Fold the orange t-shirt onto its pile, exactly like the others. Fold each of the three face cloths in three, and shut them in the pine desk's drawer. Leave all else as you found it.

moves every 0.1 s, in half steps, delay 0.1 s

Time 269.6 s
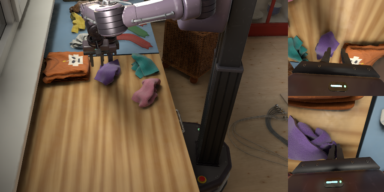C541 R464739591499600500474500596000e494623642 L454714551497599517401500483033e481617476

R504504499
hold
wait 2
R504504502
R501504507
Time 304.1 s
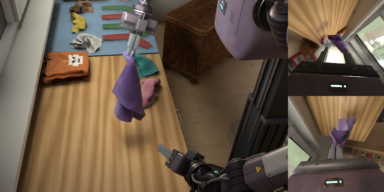C541 R494647471475585454593534513003e521586577 L524678397456538581425435489050e601585337

R503504503511472509500 L497500520503500492500
R501504501511472509500 L497500520503502492500
R501504501511474509500 L498498521503502492500
R503504503511474509500 L498498521503500492500
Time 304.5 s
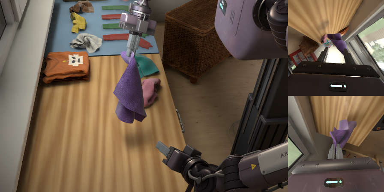C541 R494648471479587456586538533003e519585575 L523678401458539582421440488050e599586337

R504504504511472509500 L499500520503500492500
R503502503512472510500 L499500520503500492500
R503502503512472510500 L497498520502500490500
R503502503511472509500 L497500520502502490500
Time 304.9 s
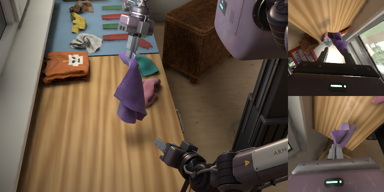C541 R494649471481590460575540553003e517585572 L522678405461539583417446487050e597587337

R503504503511474509500 L498500518503502492500
R503504503511474509500 L498500518503500492500
R503502503511472509500 L498500521503500492500
R503502503511472509500e488490484 L498498521503500492497
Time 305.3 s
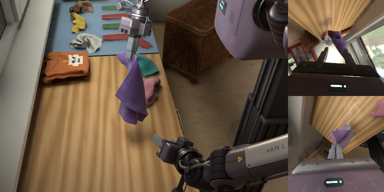C541 R494650472483592464559539571003e515584570 L521678409465540584413452486050e595588336

R503504503511472509500 L498498518503500492500
R504504502511474509500 L498500518502502493500
R504504502511474509500 L498500521503502492500
R503502503511472509500 L497500520503500492500
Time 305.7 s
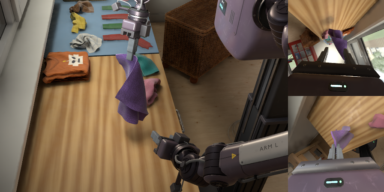C541 R495651472484594468541535584003e512582566 L520679413468540586410458486049e592590336

R503502503511472509500 L498500518502500490500
R503502503511472509500 L499498520502500490500
R503504503508470509500e495490491 L498498521503500492500
R504504502507468507500 L498500521503502492500
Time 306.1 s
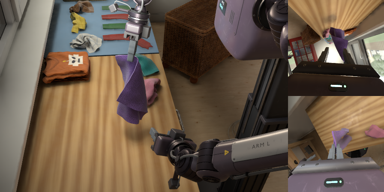C541 R495652472484595474516529594003e510580563 L519679417471541587407466485047e589592337

R503502503507466504500 L499500520503502492500
R503502503507466504500 L498500518503500492500
R503504503505466506500 L497500520503500492500
R503504503505466506500 L497500520502500493500
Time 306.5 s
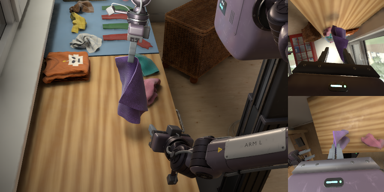C541 R495653472486596475494525597003e509579562 L519679421474540588405472485047e586593337

R504504502505468506500 L498500518502500493500
R504502502505466506500 L499498520503502492500
R504502502507466504500 L499500520502502490500
R503504503507466504500 L497500520503500492500
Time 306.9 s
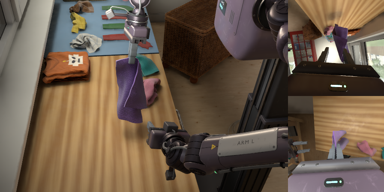C541 R495654472489596476468520593003e509579561 L518679424477540589404478485047e583595337

R503504503505466506500 L497500520503500492500
R503502503505466506500 L499498520503500492500
R503502503505466506500 L498498521503500492500
R504504502505468506500e495488486 L498500521503500492497
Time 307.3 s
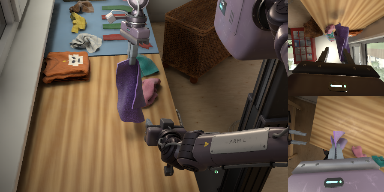C541 R495655472491597478442513581003e508578559 L517679429481539590402486485047e579597338

R504504502507468504500 L498500518502502490500
R503502503507466504500 L498500518502502490500
R503502503505466506500 L498500518503500492500
R504504502505466506500 L499500520503500492500e479508506
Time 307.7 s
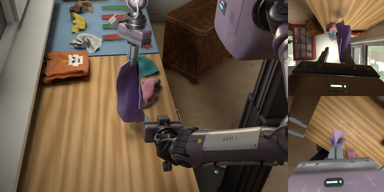C541 R496656472493598481425508566003e507576557 L516680432484539591401493486044e577599339

R504504502505466506500 L498500521503500492500e476504506
R503502503505468506500 L498498518502500493500
R503500503504480504500 L500498511502500496500
hold
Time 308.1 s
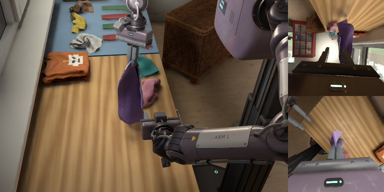C541 R496657472493598483410501544003e506575555 L515680437486538592401500485044e573600340

R504498502500500500500
hold
hold
hold
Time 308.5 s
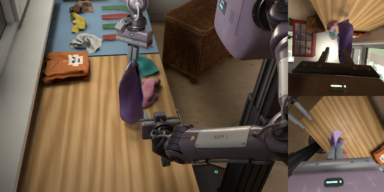C541 R496657472493598484410501543003e506575555 L515680437486537592401500485044e573600340

hold
R501500501
hold
hold
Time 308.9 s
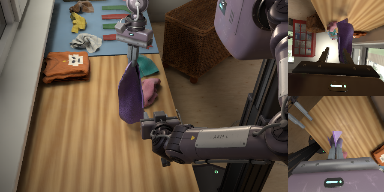C541 R496657472493598484410501543003e506575555 L515680437486537592401500485044e573600340

hold
hold
hold
L492508524496500498496
